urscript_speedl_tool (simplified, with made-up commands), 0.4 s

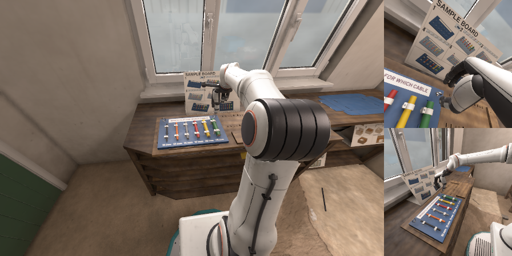R 153 457 703, 0 100 0, 5 0 100, 40, tips 21 36 176, 34 97 178, 9 98 178, -14 57 94, -30 56 85. Base. Head -7 42. Camera 578, 0 67 74, 100 0 0

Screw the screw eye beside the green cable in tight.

speedl(in_tool([-0.142, -0.143, -0.086, 0.01, -0.01, -0.14]), a=5)
rq_move(180)
set_thumb([0.000, 0.000, 0.000])
set_index([0.000, 0.000, 0.000])
set_middle([0.000, 0.000, 0.000])
set_ring([0.000, 0.000, 0.000])
set_little([0.000, 0.000, 0.000])
set_base([0.000, 0.000, 0.000])
set_head([0.00, 0.00])
